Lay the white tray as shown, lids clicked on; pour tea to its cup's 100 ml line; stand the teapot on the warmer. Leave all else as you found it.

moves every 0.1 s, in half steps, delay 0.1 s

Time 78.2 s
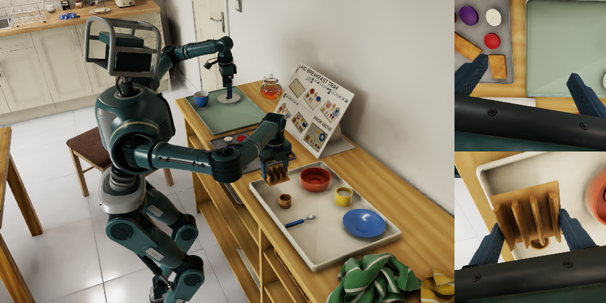C533 R529721545500600500593500537072e489662481 L487694669500600500483500599110e422659702

hold
R500520500
R498540500
R499552502
R500554502
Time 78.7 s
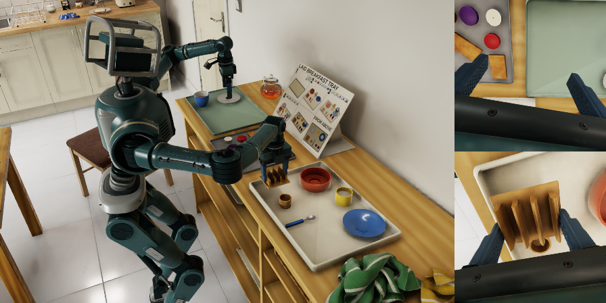C533 R528726544500600500593500537072e489664481 L487694669500600500483500599110e422659702

R500552502
R500548500
R500536500
R500524500500500500513
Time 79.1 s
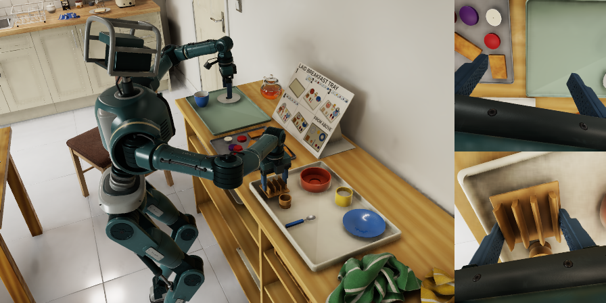C533 R528737545500600500593500537072e489669482 L487694669500600500483500599110e422659702

R498512500
R498504500
R500500500
hold
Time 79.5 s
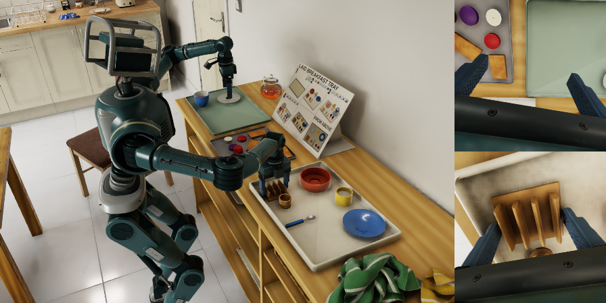C533 R528740545500600500593500537085e489671483 L487694669500600500483500599110e422659702

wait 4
R500500502
hold
hold
hold
R500470500
R496442507500502500493
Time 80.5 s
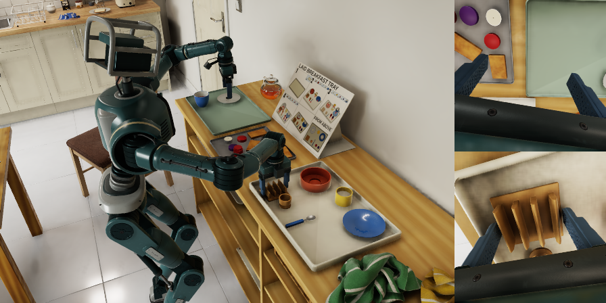C533 R528740545500600500593500537085e490671483 L487694669500600500483500599110e422659702

R480434544500514500500
R462446584500526500500
R450462610500528500493e527476574
R447474617500524500500
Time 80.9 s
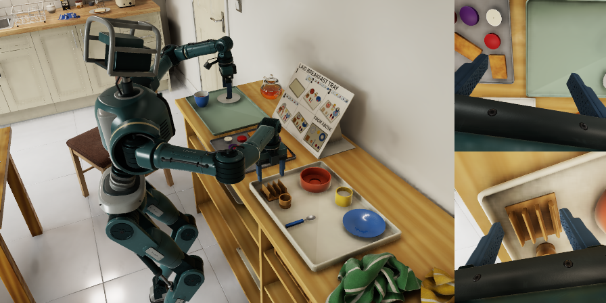C533 R524728554500600500596500528078e492666487 L487694668500600500483500599110e422659702

R444486620500520502493
R444492622500518502500
R444498622500520502496
R444500622500520500500
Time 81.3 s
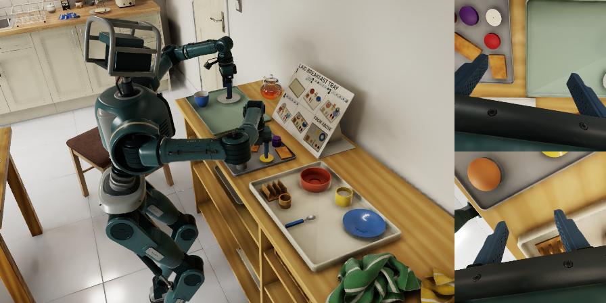C533 R513724579500600500599500512064e496663507 L487694669500600500483500599110e422659702

R446506619502520500500
R447512615502522500500
R458518593502524500500
R470520568500522500500
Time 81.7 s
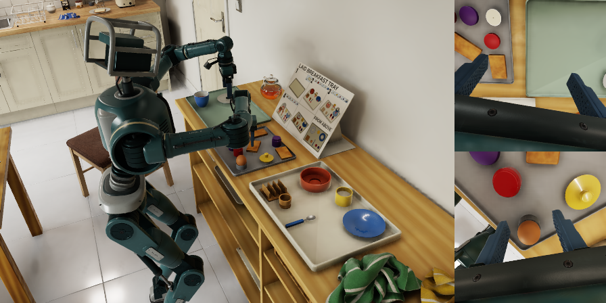C533 R501725605500600500600500497060e495664531 L487694669500600500483500599110e422659702

R486514535500514500500
R495504512
hold
hold
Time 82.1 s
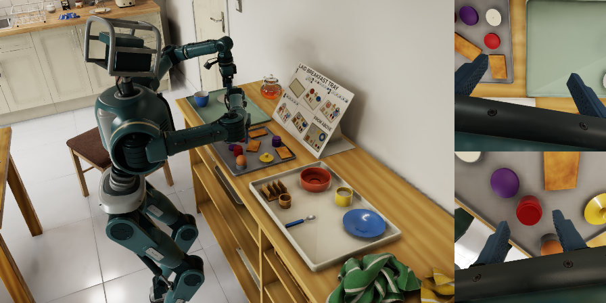C533 R497728614500600499599500486060e493666540 L487694669500600500483500599110e422659702

R501518498
R500538498502500500500
R500546500
R498540500
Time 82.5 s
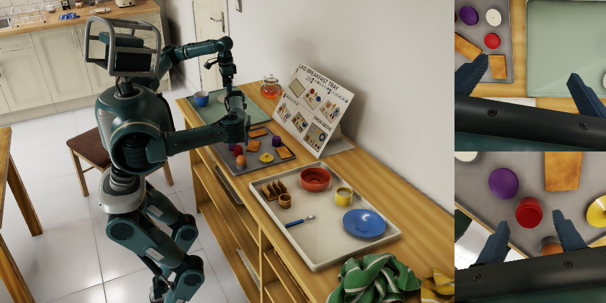C533 R497732614500600500599500486060e493668540 L487694669500600500483500599110e422659702

R500532500
R500526500
R500514500
hold
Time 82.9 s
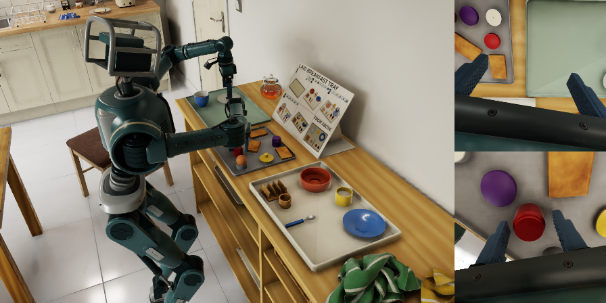C533 R497739614500600500599500486060e492672540 L487694669500600500483500599110e422659702

hold
R500500500500500500495
hold
R500500500500500500495
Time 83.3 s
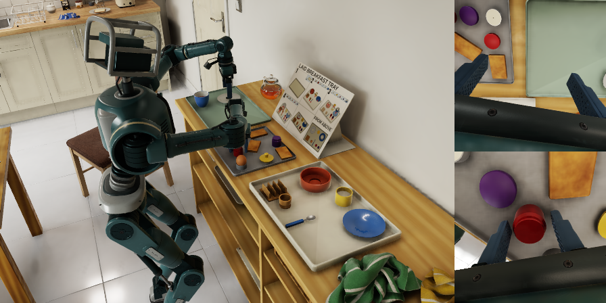C533 R497740614500600500599500486055e492672540 L487694669500600500483500599110e422659702

hold
R500500500500500500495
hold
R500500500500500500495
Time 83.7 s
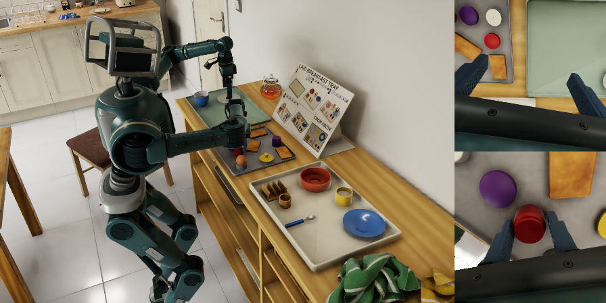C533 R497740614500600500599500486046e492672540 L487694669500600500483500599110e422659702

hold
R500500500500500500495
hold
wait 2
R500486500
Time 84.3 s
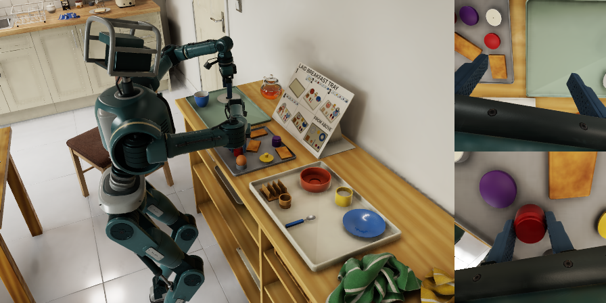C533 R497740614500600500599500486041e492672540 L487694669500600500483500599110e422659702

R505470497
R531456476500506500500
R557450450500512500500
R571454430500514500500
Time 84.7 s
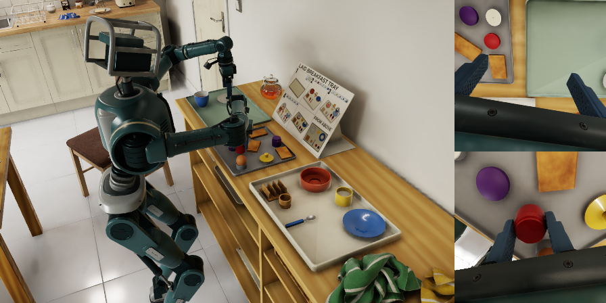C533 R499734612500600500599500485041e493669538 L487694669500600500483500599110e422659702

R568462421500512500500
R563468414500510500500
R560474410500510500500
R557478407498510500500
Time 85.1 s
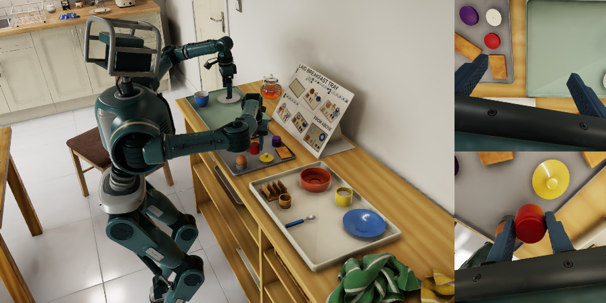C533 R515725593500600501597500475041e496665523 L487694669500600500483500599110e422659702

R556482405498510500500
R554484404500508500500
R551488402500508500500e490488428
R549490403500508500500
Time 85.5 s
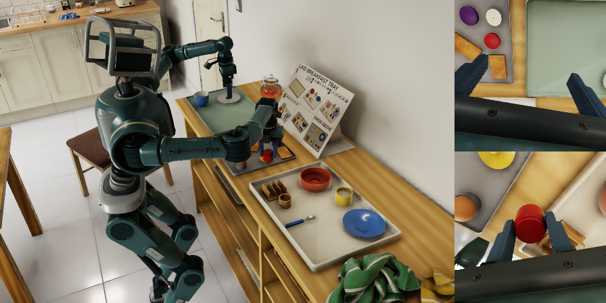C533 R527721573500600501595500468041e496663507 L487694669500600500483500599110e422659702

R549490401500508500500
R548492399498508500500
R547494399498510499500
R544496398500510498500
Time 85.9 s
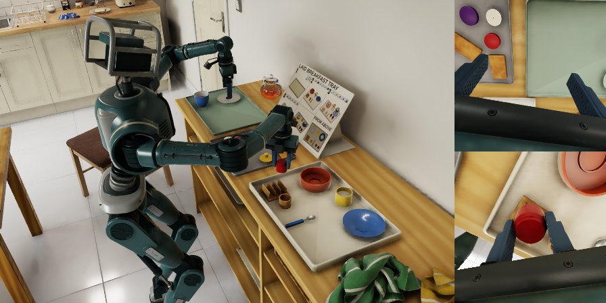C533 R537719552500600500593500462041e493662493 L487694669500600500483500599110e422659702

R542498396500508500500
R542500396500508500500
R540502397500508500500
R537502396498510499500
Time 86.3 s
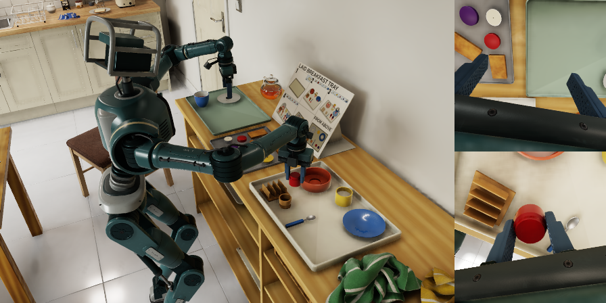C533 R546719530500600501590500457041e489663482 L487694669500600500483500599110e422659702

R535504394498510499500
R531508393500510500500
R526510392500512500500
R518516392500514500500
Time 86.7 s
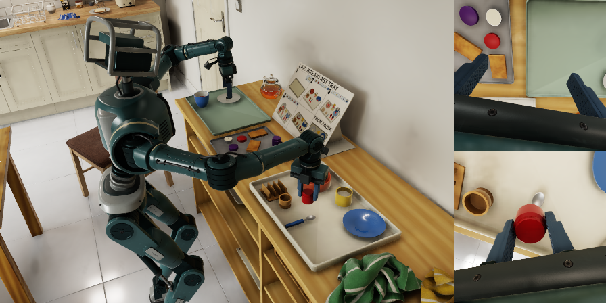C533 R553721507500600501587501450041e486664476 L487694669500600500483500599110e422659702

R509522397498514500500
R493528417498516500500e478506471
R481528443500514498500e472504464
R484518471500508498500
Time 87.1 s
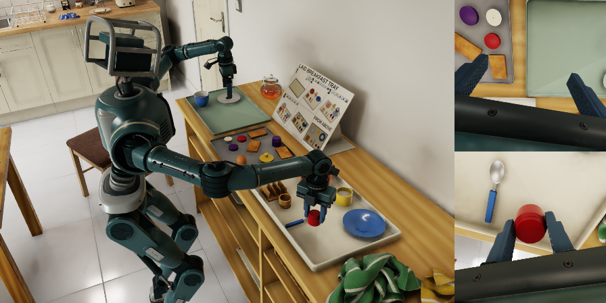C533 R554726487500600500580500441041e482666470 L487694669500600500483500599110e422659702

R494506491500504500500
hold
hold
R500518500
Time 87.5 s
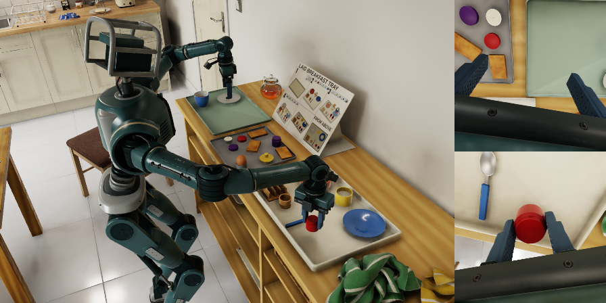C533 R552727485500600500579500438041e480666467 L487694669500600500483500599110e422659702

R500536500
R500546500
R500542500
R498532500
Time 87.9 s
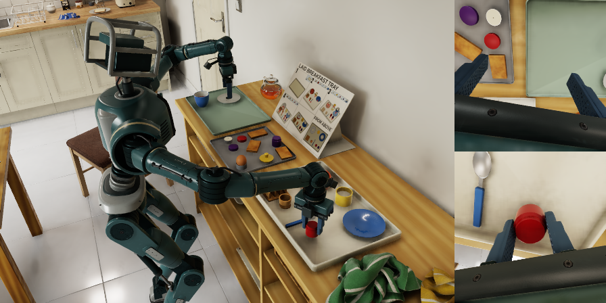C533 R552734485500600500579500438041e480669467 L487694669500600500483500599110e422659702

R500522500500500500515
R500512502
hold
hold
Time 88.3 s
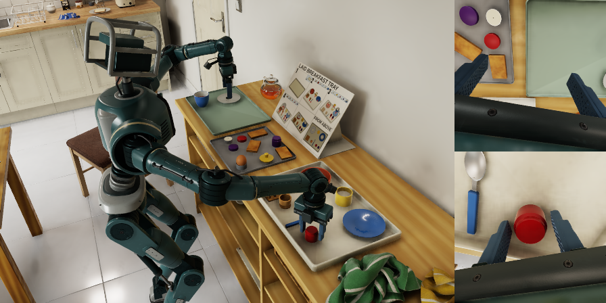C533 R552739485500600500579500438056e481671468 L487694669500600500483500599110e422659702

hold
hold
R500468500
R500436506500498500504
R495420547500488500500
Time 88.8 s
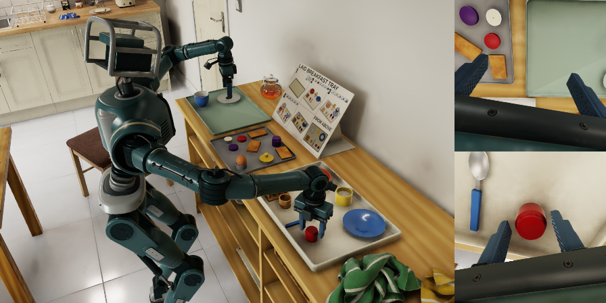C533 R552737485500600500579500438056e480670468 L487694669500600500483500599110e422659702

R492426589500478500500
R489438618500470500500
R487456627500468500500
R486480632500468500500e534484551
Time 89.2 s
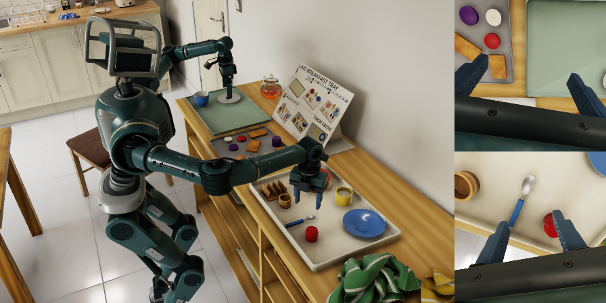C533 R550720505500600500588500453060e482664470 L487694669500600500483500599110e422659702

R488498629500468502500e536490561
R490514608500474502500
R493522576500480500500
R496516540
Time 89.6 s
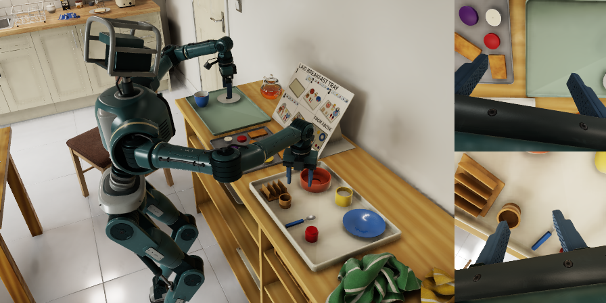C533 R548720529500600500596500472060e489663482 L487694669500600500483500599110e422659702

hold
hold
hold
hold
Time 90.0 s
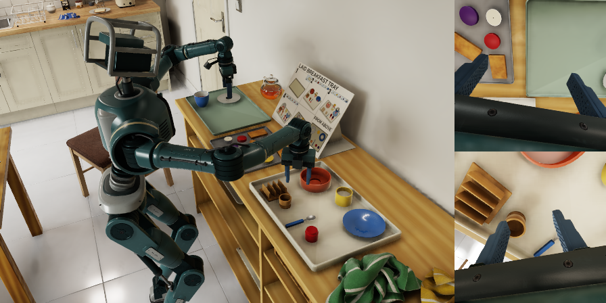C533 R548722532500600500597500475060e490663485 L487694669500600500483500599110e422659702

B500500501
B500500507
B500500518
B500500532
B499501545
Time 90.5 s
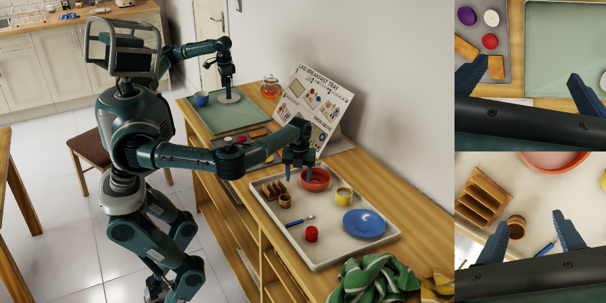C533 R548722536500600500597500477060e492664487 L484694670500600500481500598110e419659702

B499501556
B499500564
B499500570
B499500575
